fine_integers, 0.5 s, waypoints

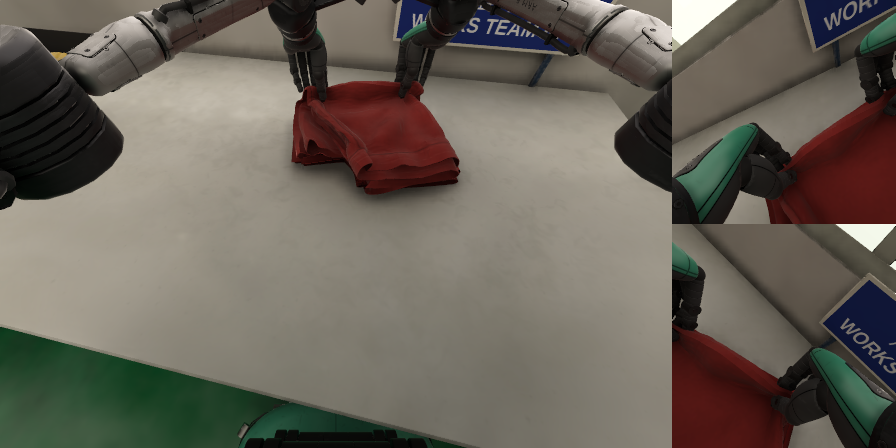R 776 -143 861, -9 11 -99, 99 13 -7, 2, tips 17 32 124, 22 49 125, 5 49 125, -13 48 122, -28 49 109. L 758 31 863, -6 -12 -99, -100 -3 6, 2, tips 18 -34 125, 22 -52 126, 3 -51 125, -13 -48 122, -28 -49 109. Base. Head 0 38. Camera 205 0 1151, 58 0 -81, 0 -100 0
77621,-14294,86149,-19893,-22462,-411,196,1704,3241,12448,2157,4939,12538,544,4935,12528,-1285,4826,12163,-2773,4898,10935,75779,3096,86350,21614,-20978,624,197,1775,-3435,12451,2208,-5193,12617,322,-5073,12504,-1294,-4841,12239,-2788,-4940,10945,0,0,0,-3,6623

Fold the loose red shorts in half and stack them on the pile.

77957,-14398,86111,-19897,-22460,-416,0,1855,6292,11148,1893,3385,11752,475,4354,12122,-1285,5076,12213,-2868,5196,10985,76018,3097,86404,21566,-21069,661,0,1875,-6436,11151,1908,-3393,11768,435,-4592,12178,-1280,-5083,12213,-2842,-5238,10996,2,-39,2,6,6622
